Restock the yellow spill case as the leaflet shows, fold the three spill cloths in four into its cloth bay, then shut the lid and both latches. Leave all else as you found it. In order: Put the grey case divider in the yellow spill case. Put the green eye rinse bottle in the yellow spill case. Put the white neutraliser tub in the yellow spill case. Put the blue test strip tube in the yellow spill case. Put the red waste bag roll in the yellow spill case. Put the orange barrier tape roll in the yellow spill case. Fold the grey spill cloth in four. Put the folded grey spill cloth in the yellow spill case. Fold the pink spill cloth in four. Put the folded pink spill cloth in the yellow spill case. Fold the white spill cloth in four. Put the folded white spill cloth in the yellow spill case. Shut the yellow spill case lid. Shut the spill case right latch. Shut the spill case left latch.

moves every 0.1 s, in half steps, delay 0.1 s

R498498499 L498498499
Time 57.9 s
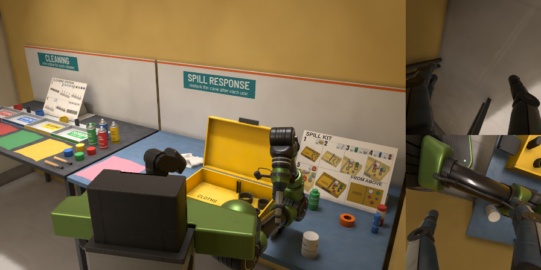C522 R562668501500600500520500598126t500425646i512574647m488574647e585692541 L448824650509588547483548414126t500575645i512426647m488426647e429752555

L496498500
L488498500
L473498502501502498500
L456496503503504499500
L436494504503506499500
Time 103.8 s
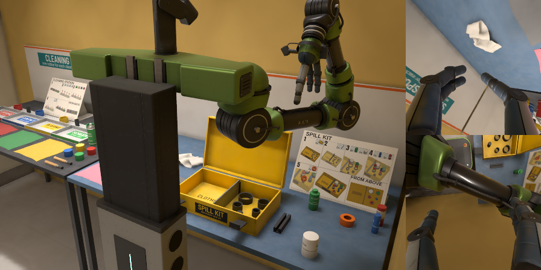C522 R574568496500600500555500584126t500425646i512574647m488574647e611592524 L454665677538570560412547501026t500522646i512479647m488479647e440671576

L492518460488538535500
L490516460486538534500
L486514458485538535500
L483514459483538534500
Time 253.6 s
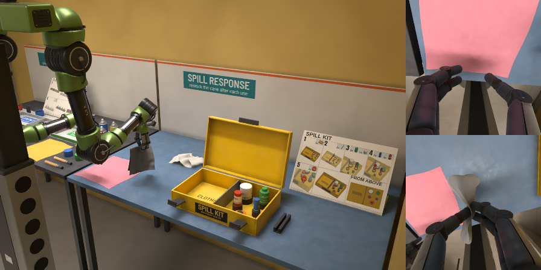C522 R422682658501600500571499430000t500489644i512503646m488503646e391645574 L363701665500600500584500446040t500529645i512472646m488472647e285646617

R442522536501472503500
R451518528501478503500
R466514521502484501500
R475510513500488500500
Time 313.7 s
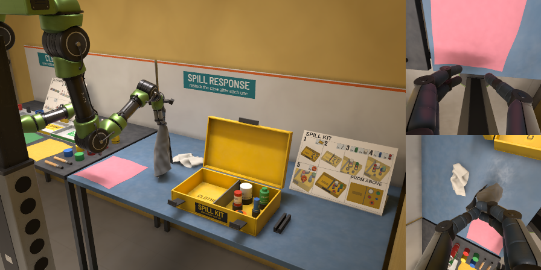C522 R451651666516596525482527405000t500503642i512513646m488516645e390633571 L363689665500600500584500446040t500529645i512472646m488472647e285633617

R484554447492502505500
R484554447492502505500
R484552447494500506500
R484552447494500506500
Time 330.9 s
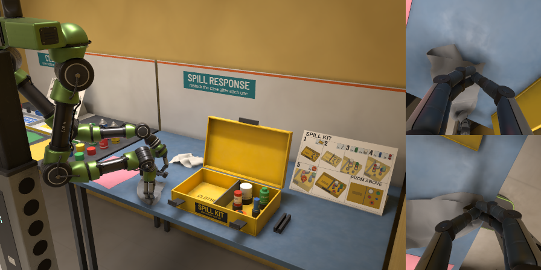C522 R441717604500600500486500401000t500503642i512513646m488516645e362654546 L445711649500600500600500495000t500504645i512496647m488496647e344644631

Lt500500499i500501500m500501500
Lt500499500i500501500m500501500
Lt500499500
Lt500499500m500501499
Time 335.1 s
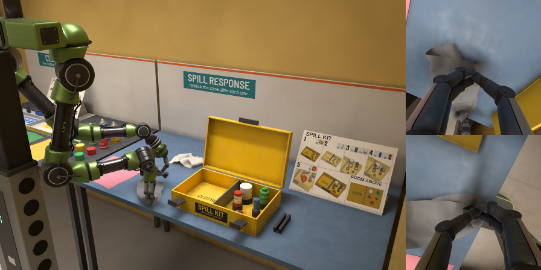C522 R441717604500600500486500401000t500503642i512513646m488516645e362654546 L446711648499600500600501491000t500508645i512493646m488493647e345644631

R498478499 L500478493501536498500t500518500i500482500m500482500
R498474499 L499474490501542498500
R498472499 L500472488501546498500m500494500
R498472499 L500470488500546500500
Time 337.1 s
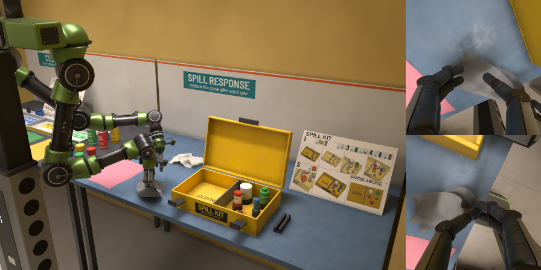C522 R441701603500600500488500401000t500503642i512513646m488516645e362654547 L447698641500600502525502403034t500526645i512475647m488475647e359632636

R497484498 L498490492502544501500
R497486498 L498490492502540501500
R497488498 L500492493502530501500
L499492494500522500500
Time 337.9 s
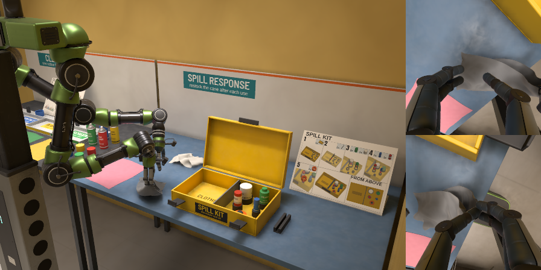C522 R441699603500600500489500401000t500503642i512513646m488516645e362654547 L448697640500600502498502400034t500526645i512475647m488475647e365626636

hold
R498500499 L496500500
R498508499e502510501 L497508501e502506501
R498524499e502526501 L497524501e502522501
R498544499e502542501 L497544501e504538500
R498560499e500552500 L498560499e504546500
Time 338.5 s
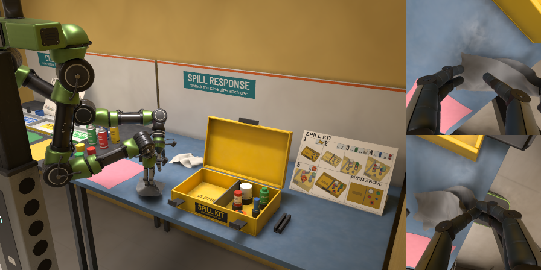C522 R441701603500600500489500401000t500503642i512513646m488516645e362657547 L448699640500600502498502400034t500526645i512475647m488475647e365629636

R497564501e500556500 L498564499e504550500
R496562500e500558500 L498562499e504552500
R496558500e500558500 L498556499e502556501
R497554498e502560501 L496552500e500558500
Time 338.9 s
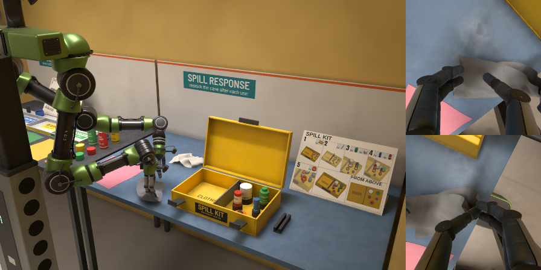C522 R441711603500600500489500401000t500503642i512513646m488516645e362666547 L448709640500600502498502400034t500526645i512475647m488475647e365637636

R498542499e503560502 L496542500e498560499
R498526499
hold
hold
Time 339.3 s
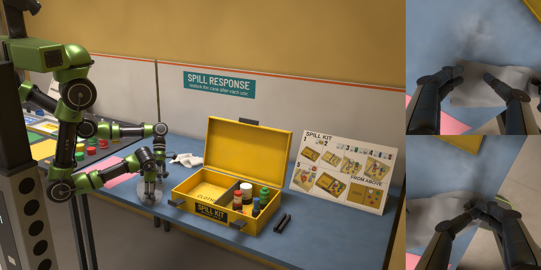C522 R441717603500600500489500401000t500503642i512513646m488516645e362673547 L448715640500600502498503400034t500526645i512475647m488475647e365645636

hold
L497502498
L496506500
L497514501
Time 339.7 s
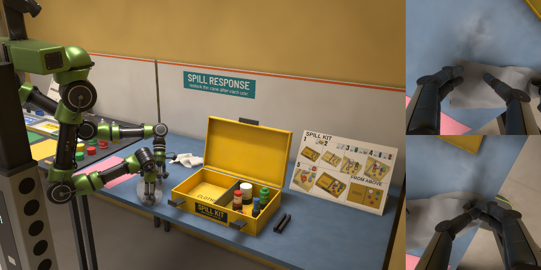C522 R441717603500600500489500401000t500503642i512513646m488516645e362673547 L448716640500600502498502400034t500526645i512475647m488475647e365645636

L494524501
L493532503
L493532503502500501500
L494530501
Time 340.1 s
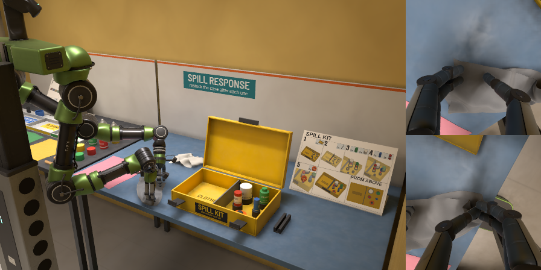C522 R442717603500600500489500401000t500503642i512513646m488516645e362673547 L447720640500600503498503400034t500526645i512475647m488475647e366644637

L497524501
L497520501
L497514501
L496510500
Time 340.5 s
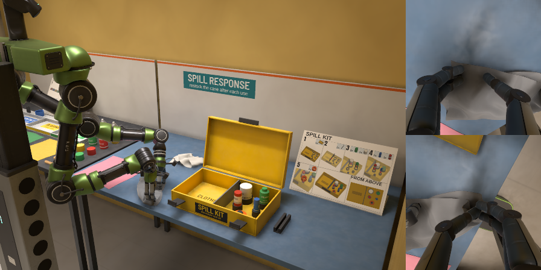C522 R441717603500600500489500401000t500503642i512513646m488516645e362673547 L447723640500600503498503400033t500526645i512475647m488475647e367641637

L496510500
Lt500501501
hold
hold
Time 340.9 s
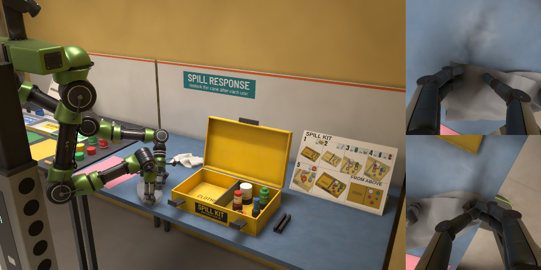C522 R441717603500600500489500401000t500503642i512513646m488516645e363673547 L447723640500600502498502400033t500525645i512475647m488475647e368641637

Lt500502501
hold
Li500501500m500501500
Lt500497501i500505500m500505500
hold
Li500505500m500505500
Lt500496500i500505500m500505500
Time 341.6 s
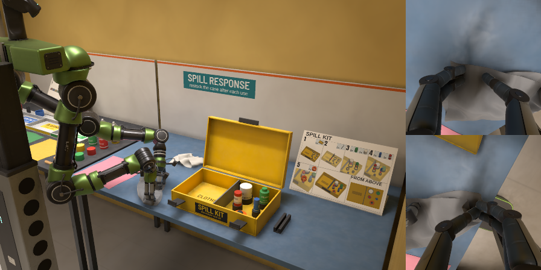C522 R441717603500600500489500401000t500503642i512513646m488516645e363673547 L447723640500600502498502400026t500523645i512480647m488480647e368641637

Lt500496500i500505500m500505500
Lt500496500i500505500m500505500
Lt500497501i500505500m500505500
Lt500497501i500505500m500505500
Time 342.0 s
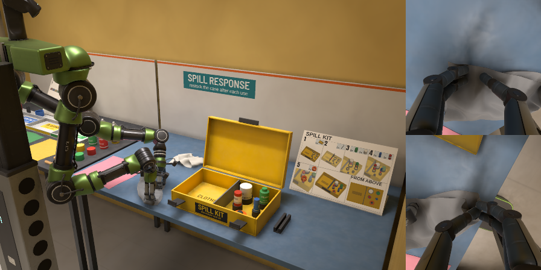C522 R441717603500600500489500401000t500503642i512513646m488516645e363673547 L448723640500600502498502400017t500519645i512485647m488485647e368641637

Lt500497501i500505500m500505500
Lt500496501i500505500m500506500
Lt500496501i500505500m500506500
Lt500496501i500505500m500506500
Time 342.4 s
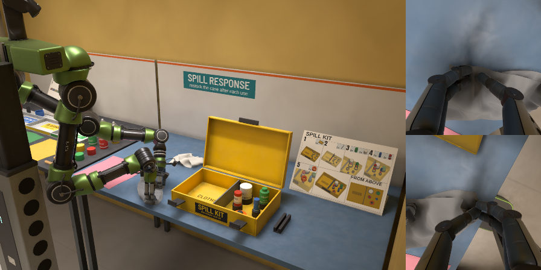C522 R441717603500600500489500401000t500503642i512513646m488516645e363673547 L448723640500600502498502400006t500514645i512490647m488491647e368641637

Lt500496501i500505500m500506500
Lt500501501i500506500m500506500
Lt500502500i500506499m500507499
Li500507499
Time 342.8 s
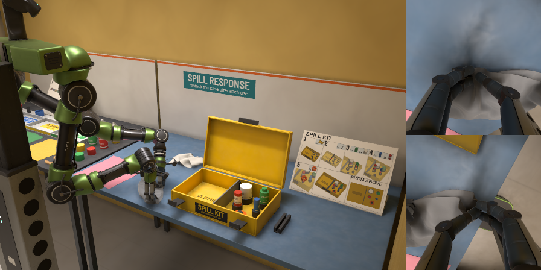C522 R441717603500600500489500401000t500503642i512513646m488516645e363673547 L448723640500600503498503400001t500513645i512494648m488495648e368641637

Lt500491496i500507496m500508496
Lt500482493i500512493m500512493
Lt500477490i500515491m500516491
L494508498500500500500
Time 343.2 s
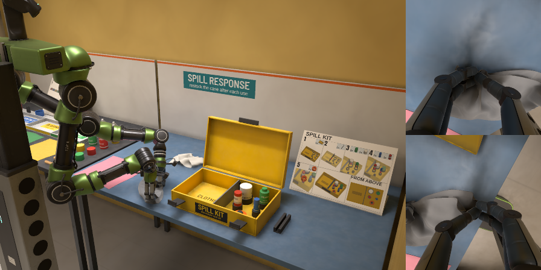C522 R441717603500600500489500401000t500503642i512513646m488516645e363673548 L448723640500600503498503400000t500509644i512499645m488498646e368641637

hold
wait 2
L493502500
L492498502500498500500
L492490502500496500500
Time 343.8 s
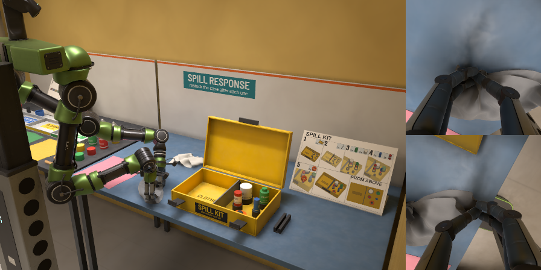C522 R441717603500600500489500401000t500503642i512513646m488516645e363673547 L447723640500600503498503400000t500509644i512500644m488497646e367641637

L491480504498494499500
L491472504497492501500
L491468504497492501500
L492466502497492501500
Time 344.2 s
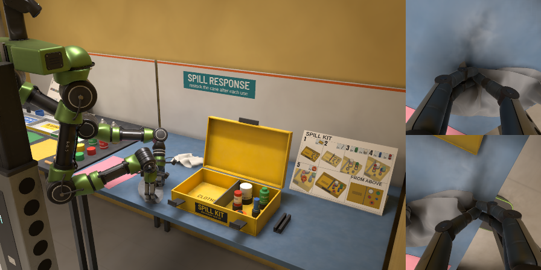C522 R442717603500600500489500401000t500503642i512513646m488516645e362673547 L447721641500600502501502400000t500508644i512500644m488497646e364645637

L492468502498492499500
L492466502498492499500
L492468502498492499500
L493472503
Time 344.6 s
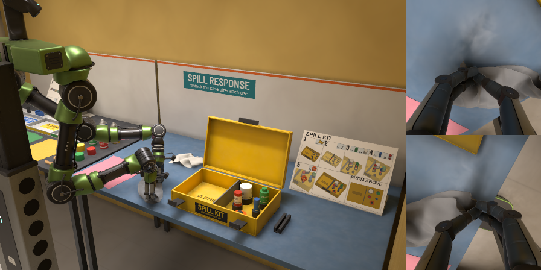C522 R442717603500600500489500401000t500503642i512513646m488516645e362673547 L446716641500600501506501400000t500508644i512500644m488497646e361648637

L494478501499494502500
hold
L496492500
hold
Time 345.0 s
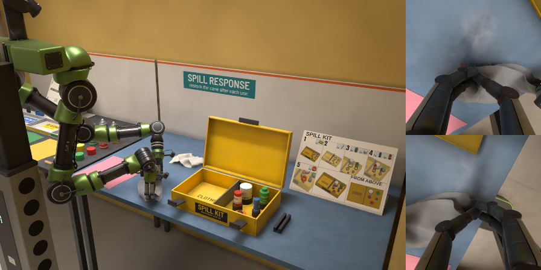C522 R441717603500600500489500401000t500503642i512513646m488516645e362673547 L445713641499600500509500400000t500508644i512500644m488497646e361649637

hold
hold
L498498499
R497492501e502494501 L498492499e500492500
R497478501e502482501 L498478499e500480500
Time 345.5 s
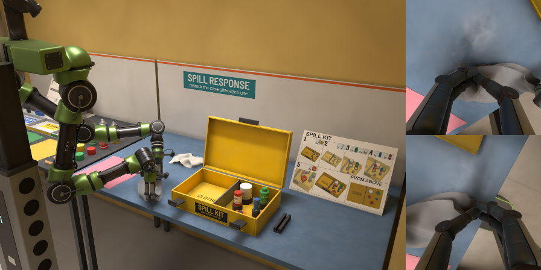C522 R441717603500600500489500401000t500503642i512513646m488516645e362673547 L445713641499600500509500400000t500508644i512500644m488497646e361649637

R497462501e502464501 L498462499e500464500
R497446498e502452501 L497446501e500452500
R497432498e503446502 L496432500e500446500
R497432498e503444502 L496432500e500444500
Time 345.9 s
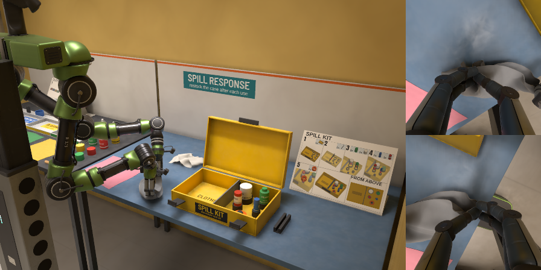C522 R441710603500600500489500401000t500503642i512513646m488516645e362667547 L445705641499600500509500400000t500508644i512500644m488497646e361643637

R498434499e503444502 L497434498e500442500
R498440499e503444502 L498440499e500442500
R497442501e503444502 L498440499e502442501
R497444501e502444501 L497444501e502442501
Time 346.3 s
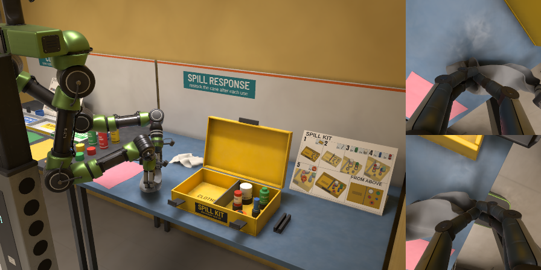C522 R441701603500600500489500401000t500503642i512513646m488516645e363658548 L445696641499600500509500400000t500508644i512500644m488497646e361634637

R497442501e503444499 L497442501e500442500
R498444499e502444501 L497444501e500442500
R497442498e502444501 L498442499e500442500
R497444498e502444501 L498444499e500444500
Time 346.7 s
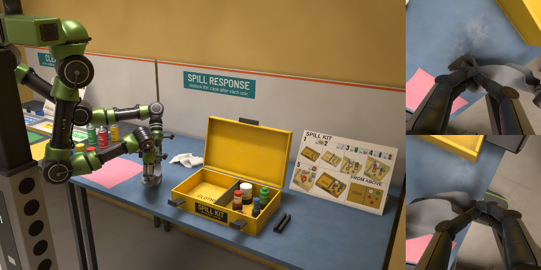C522 R442692603500600500489500401000t500503642i512513646m488516645e363650548 L445687641499600500509500400000t500508644i512500644m488497646e361625637

R497444501e502444501 L497444498e500444500
R497450501e502444501 L496448500e500442500
R497458501e500444500 L496458500e502444501
Re500460500 L497472501e502458501
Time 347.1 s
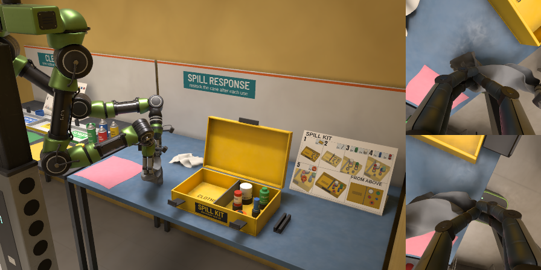C522 R442684603500600500489500401000t500503642i512513646m488516645e363641547 L445679641499600500509500400000t500508644i512500644m488497646e361617637

hold
R497494498
L498496499
hold
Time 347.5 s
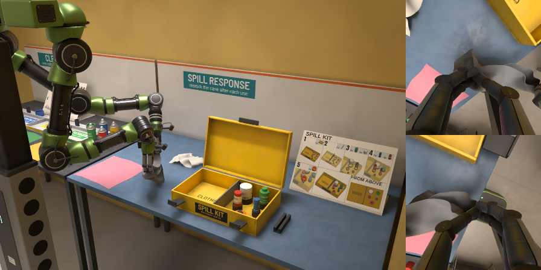C522 R441683603500600500489500401000t500503642i512513646m488516645e362638547 L445678641499600500509500400000t500508644i512500644m488497646e361614637

hold
hold
hold
R501494503501496498500 L494494501501498498500
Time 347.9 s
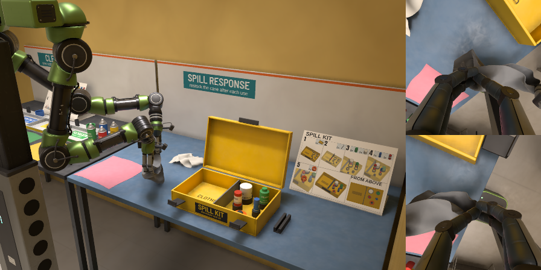C522 R441682603500600500489500401000t500503642i512513646m488516645e362638547 L445678641499600500509500400000t500508644i512500644m488497646e361614637

R503490507501494498500 L492492505502494497500
R507482511502490497500 L486484510503488495500
R511476516505486496500 L483478515504480493500
R516468524507482493500 L479470522505474492500
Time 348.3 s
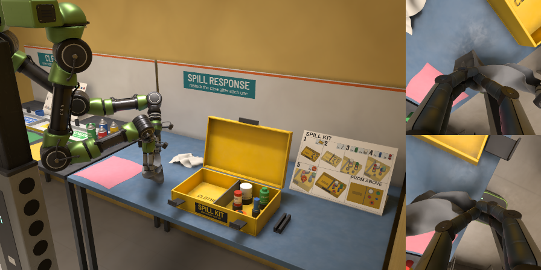C522 R443681604501600501493501400000t500503642i512513646m488516645e364639548 L444676643501600502514501401000t500508644i512500644m488497646e358617637

R520462529508478491500 L477468526508470491500
R521458530508476491500 L475464529509468489500
R523456531509474489500 L475462529509466489500
R524458529510474492500 L473462528509466489500
